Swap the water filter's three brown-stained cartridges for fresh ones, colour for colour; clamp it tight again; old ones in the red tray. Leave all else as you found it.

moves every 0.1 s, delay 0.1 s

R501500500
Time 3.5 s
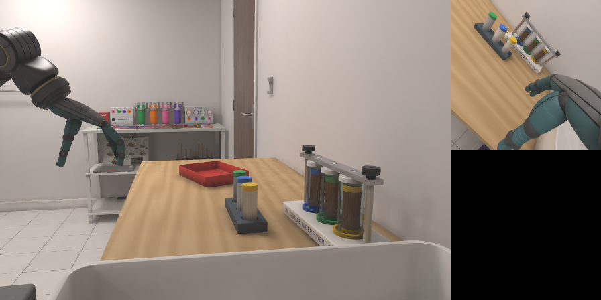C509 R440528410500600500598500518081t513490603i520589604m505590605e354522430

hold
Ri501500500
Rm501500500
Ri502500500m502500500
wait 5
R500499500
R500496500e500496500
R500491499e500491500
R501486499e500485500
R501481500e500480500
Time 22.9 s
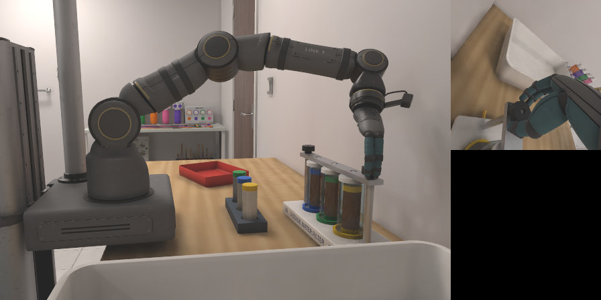C509 R568533416500600500466500406035t513515604i520563606m505562606e497479454

R500499500500497500500t500499500i500494500m500494500
R500499499500495500500t500502499i500498499m500498499
R500500500500489500500t500509498i500497499m500497498
R501500500500481500500t501516497i499495498m500495497
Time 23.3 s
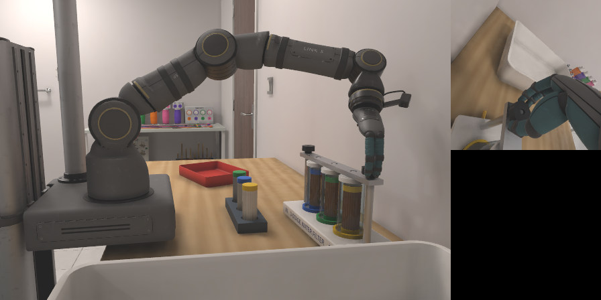C509 R567533416500600500470500405030t513516604i520558605m505558606e496478455

R501499500500467500500t501516497i499494499m500494498
R501499499500454500500i499493498m500493498
R500499499500445500500
R500499500500441500500
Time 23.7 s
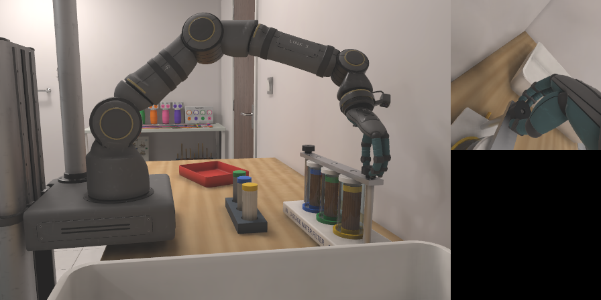C509 R568533416500600500512500401027t513518604i520558605m505558605e489470456

R501499500500440500500
R501499501500439500500
R500500501501441499500
R500500501501443499500
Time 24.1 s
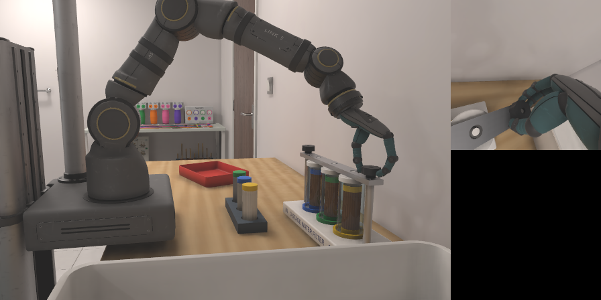C509 R568534416499600500575501434027t514518604i520558605m505558605e477458449

R500500501500444499500
R500500501500443500500
R501499501500442500500
R500499501501441500500e504521443
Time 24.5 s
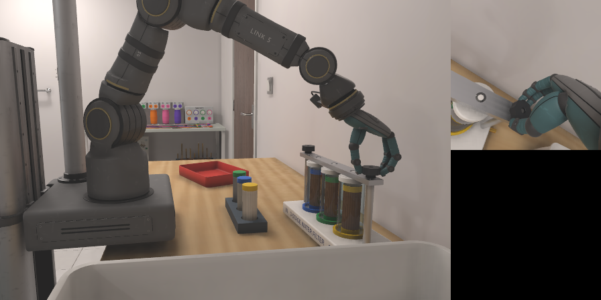C509 R568534416499600499600501496027t513519604i520559605m505559605e471456434

R500498501502439499500
R500498501503439499500
R500498501502439500500
R500499501501439500500
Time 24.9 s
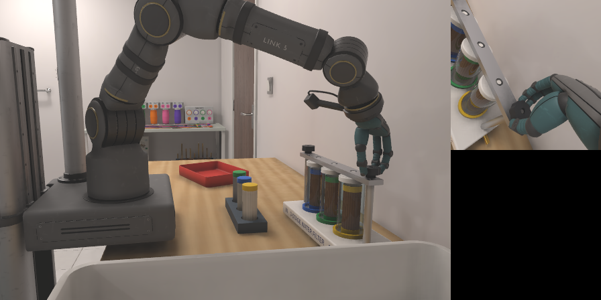C509 R568533416500600499577501563027t513518604i520558605m505559605e474465416

R499499501500450500500
R499499501501470500500
R499499501t499515497
hold
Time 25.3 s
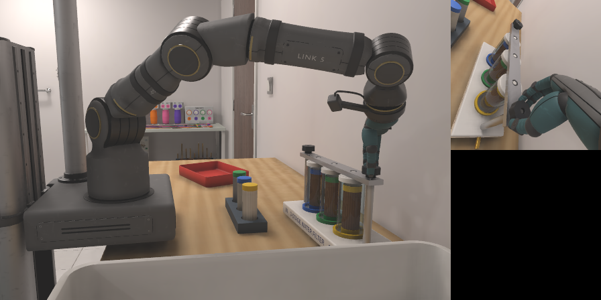C509 R568533416500600500535500594027t513518604i520558605m505558605e485480410

hold
hold
R500499501500502500500t500508499i500497500m500496499
R500499501500505500500t501500500i500501500m500499500
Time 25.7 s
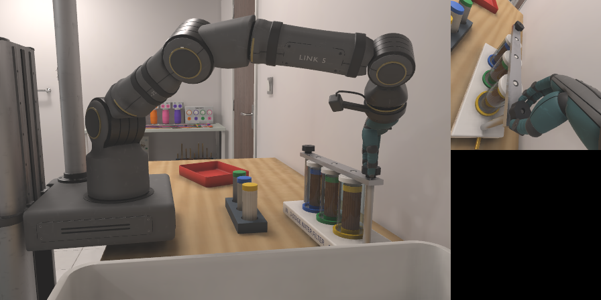C509 R567533416500600500534500594028t512518605i520558605m505558605e486481410

R500499501500513500500t500499500m500501500
R500499501500522500500t500499500i500502500m500502500
R500499501500537500500t501499500i500503500m500503500
R500500501500549500500t501498500i500503500m500503500
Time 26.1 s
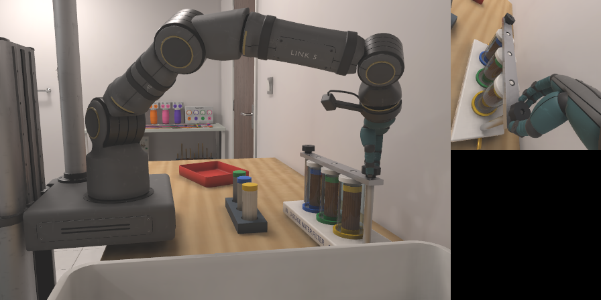C509 R568533417500600500550500586032t512515605i520560605m505560605e483477410

R500500500500557500500t501498500m500503500
R500500499499560500500
R501500499499561500500t500500499i500501500m500502500
R501500499499560500500i500501500
